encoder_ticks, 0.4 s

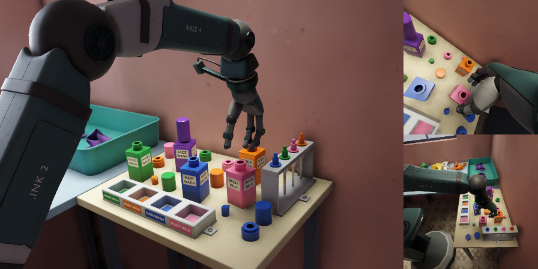R joints -3 31 73 60 10, 653 48 946, -35 9 -93, 93 -10 -36, 61, tips 15 9 125, 24 85 125, 6 85 125. Torso joints 469. Base. Camera 7 -395 1269, 71 61 -35, 63 -78 -7
2018,2395,2878,2733,2165,61,15,9,125,24,85,125,6,85,125,469,0,0,2048

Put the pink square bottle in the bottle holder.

2025,2406,2871,2732,2166,62,15,8,124,24,85,125,6,85,125,469,0,0,2048
